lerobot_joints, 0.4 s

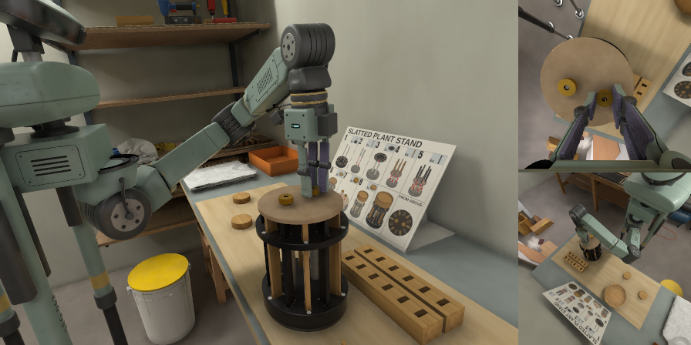R joints -32 108 60 103 64 113 159, 609 -166 1068, 0 0 -100, 87 50 0, 25. Torso joints 611. Base. Camera 382 -645 1272, 24 92 -31, 96 -28 -9
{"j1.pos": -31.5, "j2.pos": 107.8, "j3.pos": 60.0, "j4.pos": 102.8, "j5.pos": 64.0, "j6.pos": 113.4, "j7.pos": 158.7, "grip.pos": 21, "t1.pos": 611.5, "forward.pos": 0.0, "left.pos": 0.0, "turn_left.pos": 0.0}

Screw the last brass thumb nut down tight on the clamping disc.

{"j1.pos": -32.2, "j2.pos": 108.9, "j3.pos": 60.8, "j4.pos": 102.8, "j5.pos": 63.2, "j6.pos": 112.3, "j7.pos": 151.4, "grip.pos": 29, "t1.pos": 611.6, "forward.pos": 0.0, "left.pos": 0.0, "turn_left.pos": 0.0}
